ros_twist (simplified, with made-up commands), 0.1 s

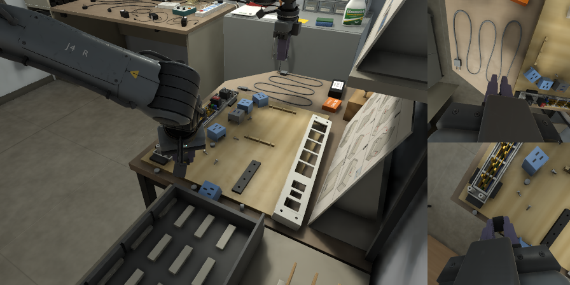R 257 -241 75, -28 30 -91, 73 68 0, 23. L 301 297 143, 0 0 -100, 0 -100 0, 10. Base. Camera 594 -638 531, -41 66 -63, 86 51 -3

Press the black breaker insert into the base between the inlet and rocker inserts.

right_twist: {linear: {x: 0.030, y: 0.032, z: 0.011}, angular: {x: -0.65, y: -0.77, z: 0.78}}
right_gripper: {position: 0.000}
left_twist: {linear: {x: 0.000, y: 0.000, z: 0.000}, angular: {x: 0.00, y: 0.00, z: 0.00}}
left_gripper: {position: 0.010}
cmd_vel: {linear: {x: 0.000, y: 0.000}, angular: {z: 0.00}}
